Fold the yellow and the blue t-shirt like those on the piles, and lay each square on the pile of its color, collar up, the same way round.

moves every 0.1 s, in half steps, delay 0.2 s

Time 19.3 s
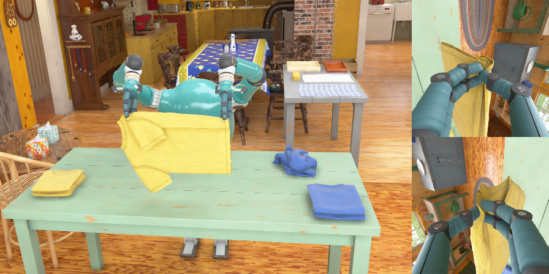C521 R418630657491577437511564576000t500492643i512508644m488508645e396619754 L513630642491577437488436424000t500505642i512494645m488495644e554614739

hold
R501504504 L502504506
R503508510 L503508510
R502512516503502500500 L503510515503500500500
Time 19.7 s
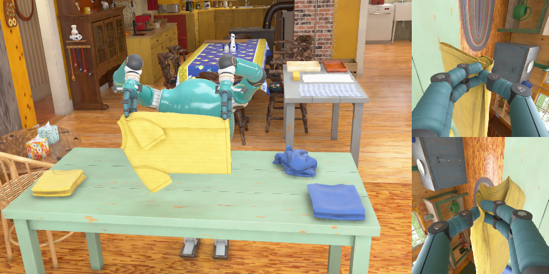C521 R418630657491577437511564576000t500493643i512508644m488508645e396619754 L513630643491577437488436424000t500505642i512494645m488495644e554614738

R502514520 L504514519
R503520525504500499500 L503520525504500499500
R504524529504500499500e473502510 L506522530504500499500
R503528532506500498500e470502514 L507528534506500498500
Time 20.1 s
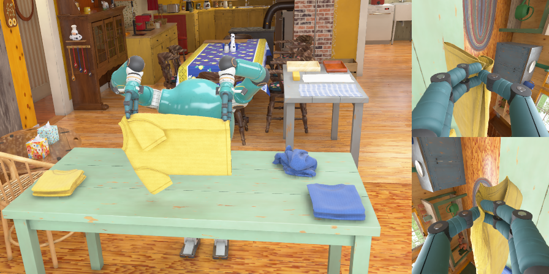C521 R419632661490578438512563577000t500492643i512508644m488508645e392620755 L514633646490578438488437423000t500505642i512494645m488495644e558614740

R507530537507500500500 L507532537507500500500
R507536541509500499500 L507536541509500499500e533500516
R507538541509500499500 L508538543509500499500
R506540543509500499500 L507538544509500499500e533514509
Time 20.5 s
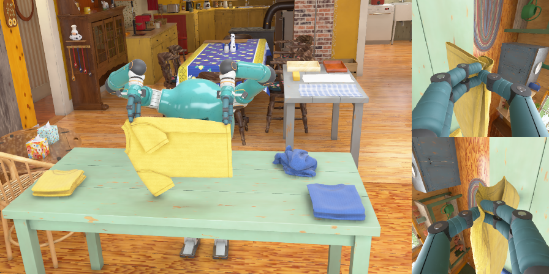C521 R420639669491581442512559580000t500493643i512508644m488508645e386621758 L515639654491581442488441420000t500505642i512494645m488495644e565615742

R507542544510500497500 L507540544509500499500e532520504
R508540543510500497500 L507540544509500499500
R508540543509500499500 L507540544512500499500
R507542544509500499500 L508542543512500499500
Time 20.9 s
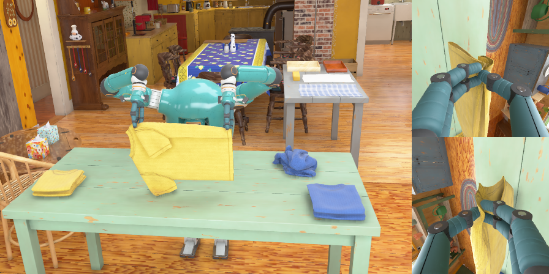C521 R421648679492584447513554584000t500493643i512508644m488508645e379624760 L516648664492584447487446417000t500505642i512494645m488495644e573617745

R506540543509500499500 L507542541509500499500
R507542541510500497500 L507542541509500499500
R507542541510500497500 L507542544509500499500
R507542541509500499500 L507542544509500499500
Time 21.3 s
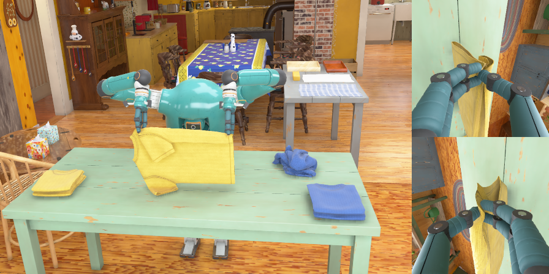C521 R423657688492588453513548587000t500493643i512508644m488508645e374627763 L518657674493588453487452413000t500505642i512494645m488495644e579619747

R506542543509500499500e482508513 L508542543510500497500
R508542543509500499500e484508512 L507542541510500497500
R507542541509500499500e485508510 L506542543509500499500
R507542541510500497500 L506542543510500500500
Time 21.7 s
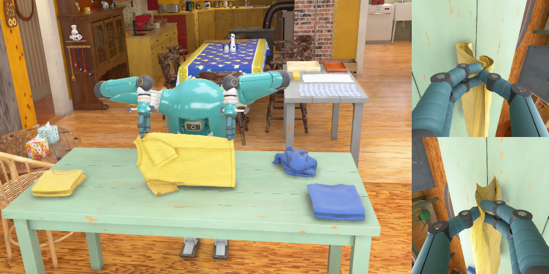C521 R424667698493591459514542590000t500493643i512508644m488508645e370629765 L519667684494591459486458410000t500505642i512494645m488495644e584622749

R507542541509500499500 L508542543509500499500
R507542541507500500500 L507542541509500499500
R507544541508500497500 L507542541507500500500e513504511
R507544541508500497500 L506542543507500500500
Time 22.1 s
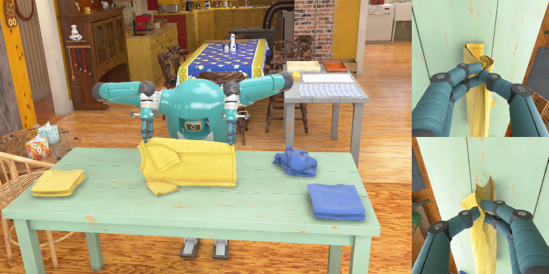C521 R426676708494593464514536592000t500493643i512508644m488508645e366632767 L521677694495593465486464408000t500505642i512494645m488495644e588625752

R504544541509500499500 L506542543507500500500
R506544540509500499500 L507544541509500499500
R509544540507500500500 L506544540509500499500
R507544541507500500500 L506544540509500499500
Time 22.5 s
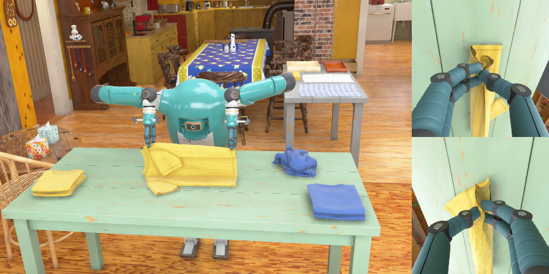C521 R427686717495595470515530594000t500493643i512508644m488508645e364635768 L522686703495595470486469406000t500505642i512494645m488495644e591626754

R507544541509500499500 L507542541506500498500
R507544541508500497500 L506542543506500498500
R507542541506500498500e495508503 L506542543509500499500
R507542541507500500500 L507542544509500499500
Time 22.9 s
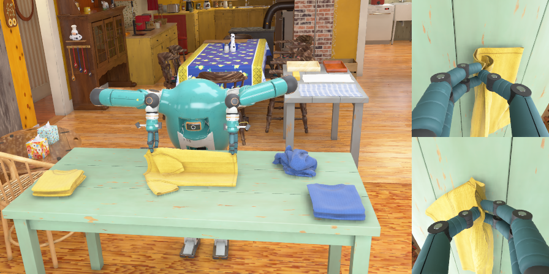C521 R429696727496597475515525596000t500493643i512508644m488508645e362638768 L523696712496597475486475404000t500505642i512494645m488495644e594629755

R507540541509500499500 L508542543507500500500
R506538540508500497500 L506538540507500500500e505504504
R507536537506500498500 L505534538506500498500
R506532533504500499500 L504528534504500499500
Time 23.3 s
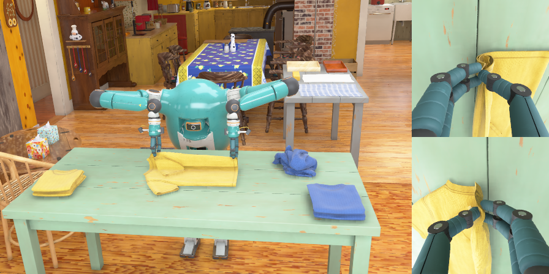C521 R430705736497598481515520597000t500493643i512508644m488508645e361641769 L525705722497598481486480403000t500505642i512494645m488495644e596632756

R506526530504500499500 L506526530504500499500
R504520527504500499500 L506522525504500499500
R502516520504500499500 L502516520504500499500
R502514516 L502512516
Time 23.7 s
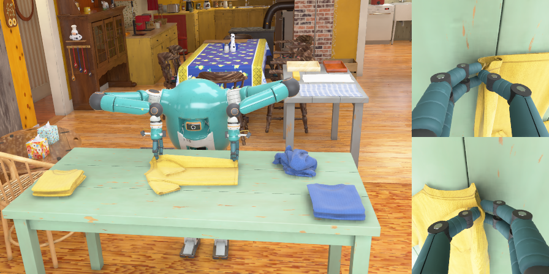C521 R432712744497599484515516597000t500493643i512508644m488508645e361644768 L526712729498599484485484402000t500505642i512494645m488495644e596633756

R501510512 L503508510
R502504506 L502504506
hold
hold
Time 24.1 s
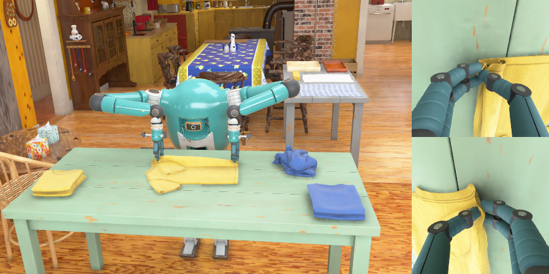C521 R432714747498599485515515598000t500493643i512508644m488508645e360645768 L526714733498599486485485402000t500505642i512494645m488495644e597634757

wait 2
Rt500514493i500488495m500489495 Lt500486493i500512494m500510495
R500498500t500505498i500496499m500497499 L501498502t500495498i500504498m500503499
Rt500494502i500506502m500506501 Lt500507502i500494501m500493502
R500496503t500490503i500509502m500508502 L501498502t500510503i500492502m500491503
Rt500486503i500512502m500512502 L500498500t500515503i500487502m500486502
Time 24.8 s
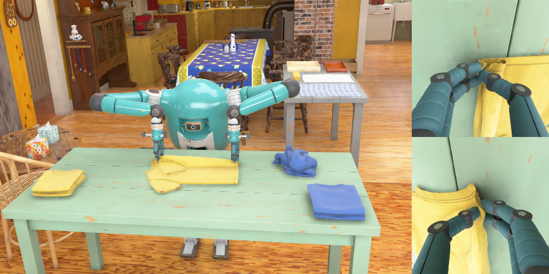C521 R432714747498599486515515598000t500492643i512508645m488508645e361645768 L526714733498599486485486402000t500506643i512493645m488495645e597634757

R500498500t500492501i500507501m500507501 L498496501t500508502i500494501m500493501
R500498500t500493500i500506500m500507500 Lt500508500i500492500m500492500
R501496502t500497500m500503500 L501498502t500503500i500497500m500497500
Rt500496500i500505500m500504500 L501498502t500505500i500494500m500494500
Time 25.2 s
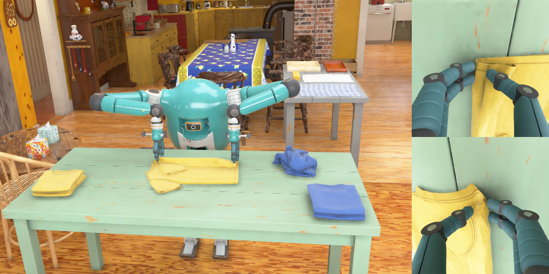C521 R432714747498599486515515598021t500480646i512518647m488518647e360645768 L526713733498599486485485402017t500518646i512483647m488483647e597634757

R501498502t500496500i500504500m500504500 L500496503m500496500
R500498500t500496500i500505500m500505500 Lt500506500i500494500m500494500
R500496500i500503500 L500498500t500504500
Rm500502500 L500498500
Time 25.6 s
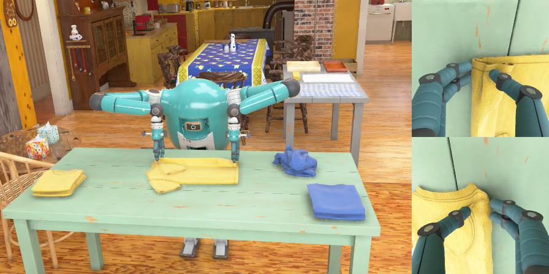C521 R432713748498599485515515598030t500476646i512523647m488523647e361645768 L526713734498599486485486402028t500523646i512478647m488478647e597634757

R500498503 L500498500
L500498500
hold
hold
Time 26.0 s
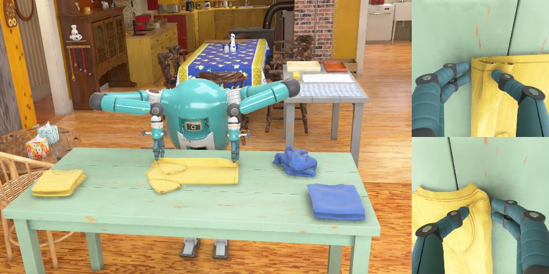C521 R432712748497599485515515598034t500474646i512525647m488525647e360644768 L526712734498599486485486402035t500526646i512475647m488475647e598634757

hold
R500488500503500500500 L500492500
R502474499504500499500 L501482502503500500500
R502462496506498498500 L502470499504500499500
R501456492506498498500 L499464496504500499500
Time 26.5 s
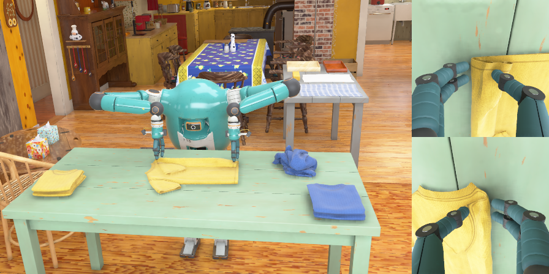C521 R432710748497599487515513598034t500474646i512525647m488525647e361644768 L526711734498599486485486402035t500526646i512474647m488475647e598634758

R501458480504500499500e507474503 L499464491504500499500
R501464467504500499500 L500468486506500498500
R505470448504500499500 L499474474506500498500
R506474429 L497480461e485486489
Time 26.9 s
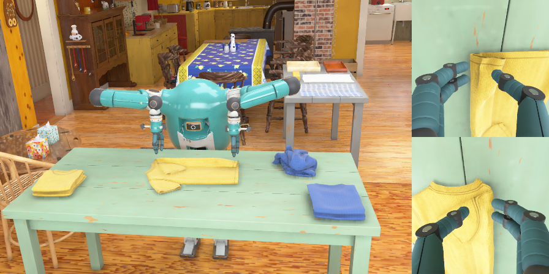C521 R432701744498600491515510598034t500474646i512525647m488525647e361639769 L526703732498599489485489402035t500526646i512474647m488474647e598632759

R507478417503500500500 L494482450503500500500
R507484409503500500500 L493484441503500500500
R507490409502500499500 L493490439504500499500
R508494414502500499500 L493494439
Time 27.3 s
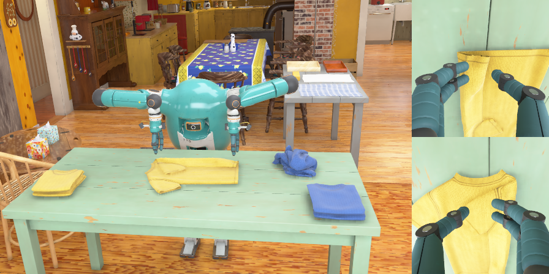C521 R434696729499600494515506599034t500474646i512525647m488525647e366638764 L525699723499600493485493401035t500526646i512474647m488474647e595630757

R508498421503500500500e542504466 L494496443502500499500
R506502425e543504467 L495500447502500499500
R505506428500500500500e539506472 L494504450502500499500
R505510428502500499500 L494508450502500499500
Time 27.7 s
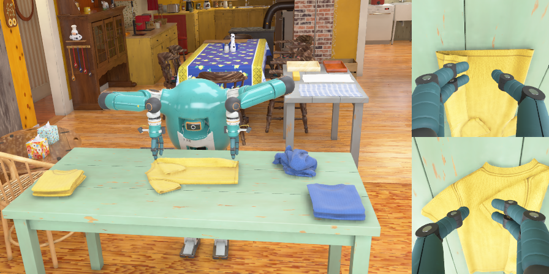C521 R436695710499600497515503599034t500474646i512525647m488525647e375640756 L524697710499600496485495401035t500526646i512474647m488474647e589629751

R507512427 L496510449503500500500
R507516427500500500500 L496512449503500500500
R506522425503500500500 L494516450502500499500e470506475
R505524428 L494518453502500499500e468504476
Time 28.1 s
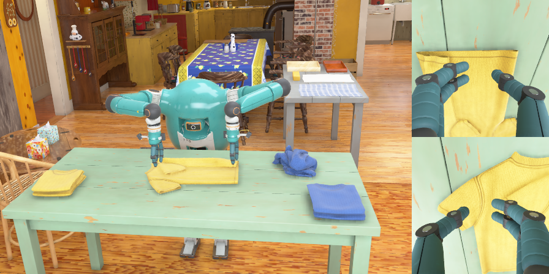C521 R438698694500600498514502599034t500474646i512525647m488525647e385643750 L523699699499600498485498401035t500526646i512474647m488474647e584630745

R504524436 L496518456e472508478
R504522446500502500500 L496518463500500500500e477510482
R504518460 L497514475
R502514474 L498510484500500500500
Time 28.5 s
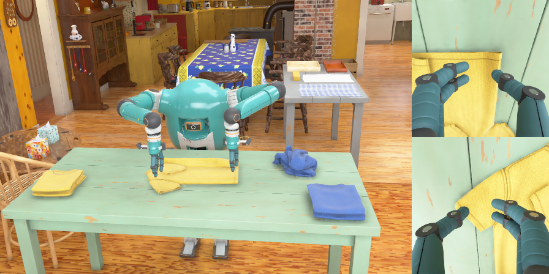C521 R439703679500600501515500599034t500474646i512525647m488525647e399647743 L522703689500600500485500401035t500526646i512474647m488474647e577632739

R499506488 L499506491
R499502496
hold
hold
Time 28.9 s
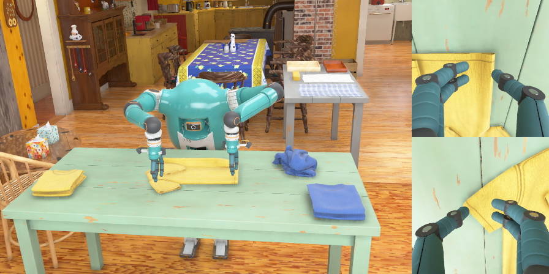C521 R439705674500600501515499599034t500474646i512525647m488525647e408650741 L522705685500600500485500401035t500526646i512474647m488474647e574633737

R504514499 L500512497
R509528499 L498526494502500499500
R512536499502498499500 L497532492
R512536499 L499532491
R512536499 L500532493501500502500
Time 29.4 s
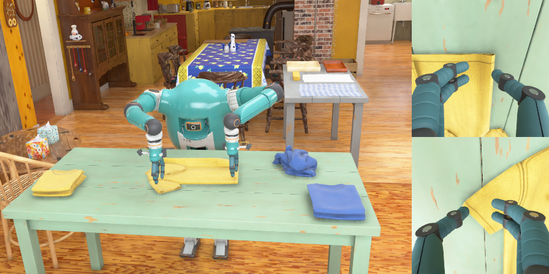C521 R440708674500600500515500599034t500474646i512525647m488525647e408651741 L521708685500600501485501401035t500526646i512474647m488474647e573635736

R510532497 L498528494
R504520499 L498518497502498499500
hold
L500500500500500500500
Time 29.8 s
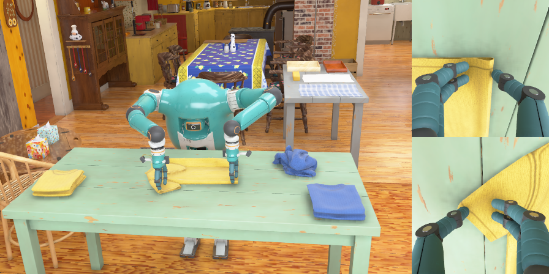C521 R443716673500600501514499599034t500474646i512525647m488525647e410656740 L521715683500600502485502401035t500526646i512474647m488474647e572638734

hold
R502500499
hold
R500502500 L500502500
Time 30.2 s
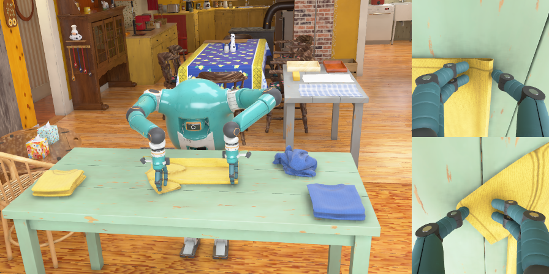C521 R443717674500600501514499599034t500474646i512525647m488525647e410656740 L521715683500600502486502401035t500526646i512474647m488474647e571638734

R500504500 L500506500
R500508500 L500508500
R500508500 L500508500
R500506500 L498508501
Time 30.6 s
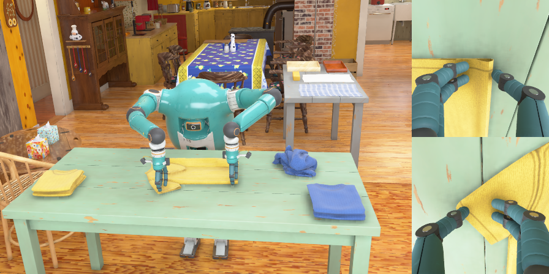C521 R443717673500600501514499599034t500474646i512525647m488525647e410657740 L521716683500600502486502401035t500526646i512474647m488474647e571639734

R500508500 L500508500
L500508500
hold
R500508500
Lt500499500
Rt500506498i500496499m500496499 Lt500494498i500504499m500504499
Rt500512496i500492498m500492498 Lt500488497i500509498m500509498
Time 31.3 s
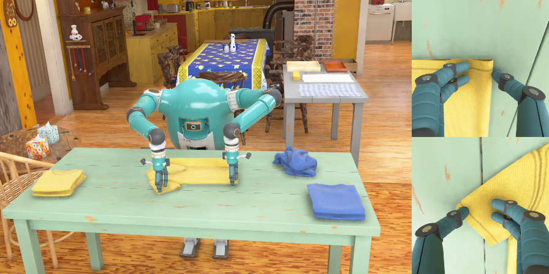C521 R443718674500600501514499599034t500474646i512525646m488525646e410657740 L521716683500600502486502401034t500526646i512475647m488475646e571639734

Rt500516495i500488497m500488497 Lt500485495i500512497m500512497
Rt500516495i500488497m500488497 Lt500485495i500512497m500512497
R499506498t500513495i500489497m500489497 Lt500488496i500511498m500511498
R499506498t500506499i500494499m500494499 L500504500t500496500i500505500m500505500
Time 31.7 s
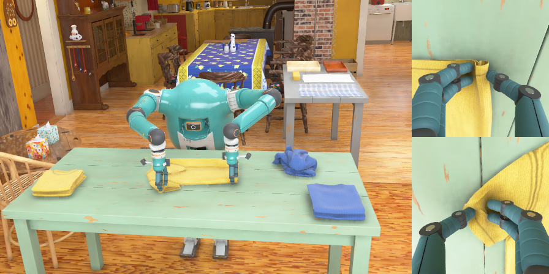C521 R443719674501600501514499599014t500486642i512517644m488517644e410657740 L521717683500600502486502401014t500514642i512483644m488483644e571639733

Rt500499502i500499501m500499501 L500506500t500502502i500501501m500501501
R500504500t500495504i500502502m500502502 Lt500504503i500499502m500498502
R500506500t500495504i500503503m500503503 Lt500504503i500498502
R499508498t500495503 Lt500504502i500497502m500497502
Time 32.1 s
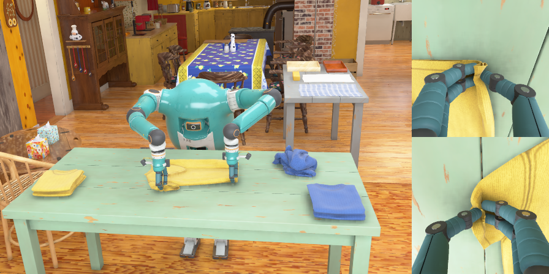C521 R443719674500600501514499599000t500493640i512510643m488510643e410658740 L521717683500600502486502401002t500509641i512489643m488490643e571639733

Rt500495503i500504503m500504503 L500508500t500503502m500497502
R500510500503500500500i500503502m500503502 Li500497502
R500510500t500495502i500504502m500504502 Lt500503501i500496502m500496502
R500510500t500492502i500506502m500506502 Lt500506501i500494502m500494502
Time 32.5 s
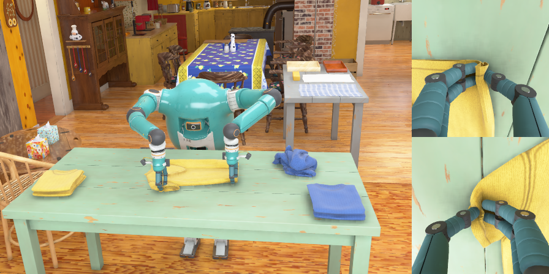C521 R443718673501600501514499599004t500490643i512511644m488511644e410657740 L521717683500600502486502401006t500512643i512489644m488489644e571639733

R500508500t500491502i500508502m500508502 L500508500t500508502i500492502m500492502
Rt500491502i500508502m500508502 Lt500508502m500492502
Rt500491502i500508502m500508502 Lt500507502i500492503m500492503
R499508498t500496501i500503501m500503501 L503508500t500503501i500496502m500496502
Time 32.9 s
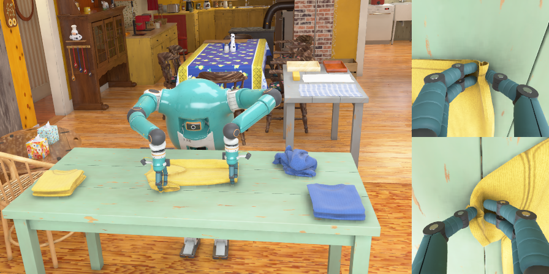C521 R443718674500600501514499599012t500485644i512514645m488514645e411657740 L521717683500600501486501401012t500516644i512486645m488486645e571639733

Rt500502500i500499500m500499500 Lt500497500i500500501m500500501
Rt500509498i500494499m500494499 Lt500491497i500505499m500505499
Rt500515495i500489497m500489497 L503508500t500487496i500508498m500508498
R500506500t500517492i500486495m500486495 L502508499t500488495i500509497m500509497
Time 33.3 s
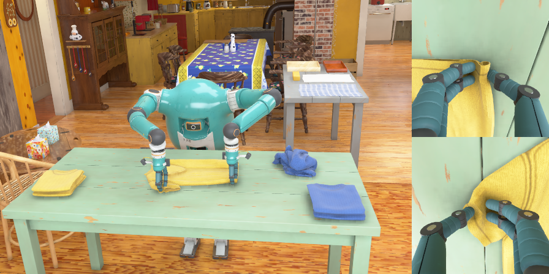C521 R443718673500600501514499599016t500483644i512516646m488516646e411657740 L521717683500600502486502401015t500517645i512485646m488485646e571639734

Rt500514494i500488496m500488496 Lt500488495i500510497m500510497
R499504498t500506498i500494498m500493498 Lt500494498i500506499m500506499
R499506498t500502500i500498500m500497500 Lt500497500i500503500m500503500
Rt500499502i500500501m500499501 L500506500t500500501i500501501m500501501
Rt500497502i500501501m500501501 L502508499t500501501i500500501m500499501
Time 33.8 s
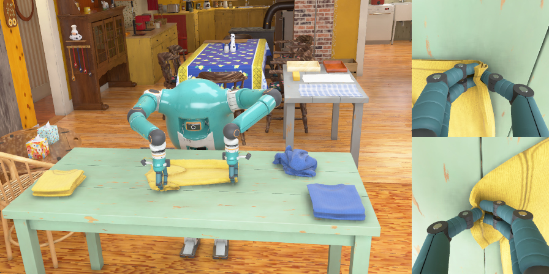C521 R443719674500600502514498599000t500494641i512507643m488507644e411658740 L521717683500600502486502401000t500507642i512491644m488492644e571639733

R497508500t500497502i500502501m500502501 Lt500502501i500499501
Rt500497502i500502502m500502502 Lt500502501m500498501
Rt500497502i500503502 Lt500502501i500498501
Rt500496502m500503502 Lt500502501m500497502
Rt500495502i500504502m500504502 Lt500501502i500498502m500498502
R499508498t500501500i500500501m500500501 Lt500496499i500501500m500501500
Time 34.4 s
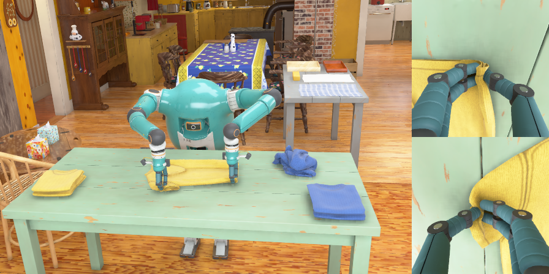C521 R443718674501600501514499599000t500492643i512508645m488507645e411658740 L521717683500600502486502401001t500510644i512491644m488492644e571639734

Rt500506498i500496499m500496499 Lt500489495i500507498m500507498
Rt500511495i500492497m500492497 Lt500484492i500511496m500511496
Rt500512494i500491496m500491496 L500508500t500484491i500512495m500512495
Rt500516491i500488494m500487494 Lt500483491i500513495m500512495
Ri500487494 Li500513494m500512494
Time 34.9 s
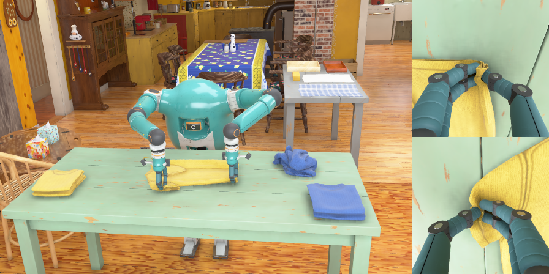C521 R443718674501600502514498599000t500493643i512506644m488507645e411658740 L521717683500600502486502401000t500507643i512493644m488493644e571639734

Rt500516491
Lt500483490
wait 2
R500504500 L500506497
R498498501498500501500 L500504497498500501500
R498492501496500501500 L502502499497500500500
R500486503m500487494 L501500502496500501500
R502478506496500501500 L501498502496500501500
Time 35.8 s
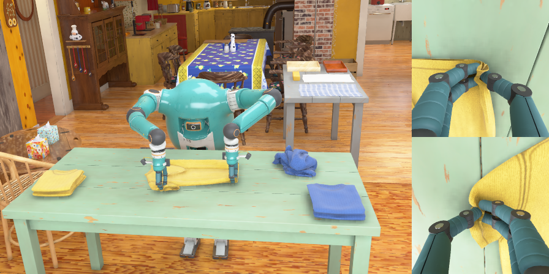C521 R443718674500600501514499599000t500494642i512506644m488506644e410657740 L521717683500600501486501401000t500507643i512493644m488494644e572639734

R503474508494502502500 L500494500496500501500m500512495
R501472512494502502500 L500492500493500500500
R500470514494500502500 L501490502491502501500
R502470516493500500500 L501490502491502501500
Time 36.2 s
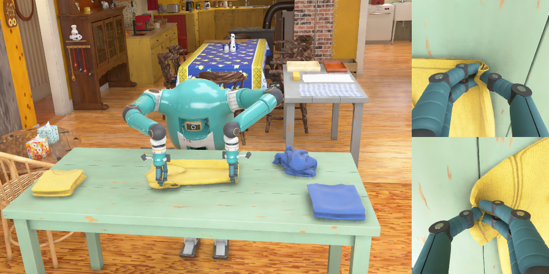C521 R443713675499600497515504599000t500494642i512506644m488506644e406655741 L521716683500600497486497401000t500507643i512493644m488494644e573639735

R504472519493500500500 L500490503493500500500
R503474522493500500500 L502490503491500501500
R505474524491500501500 L502490506490500503500
R505474528491500501500 L501490509490500503500
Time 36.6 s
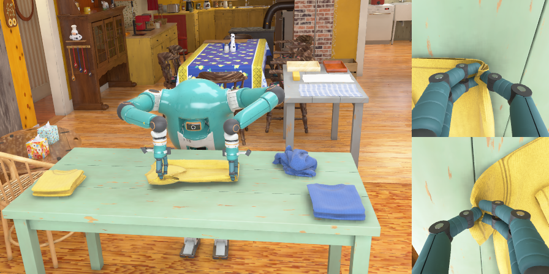C521 R444707679498600491515509598000t500494642i512506644m488506644e399651743 L521714684499600491485491402000t500507643i512493644m488494644e575637736

R506474533491500501500e469474515 L501488509488500501500
R505476535491500501500 L503490510487500502500
R505478538491500501500 L502490513487500502500
R505482538490500503500 L502492513490500503500
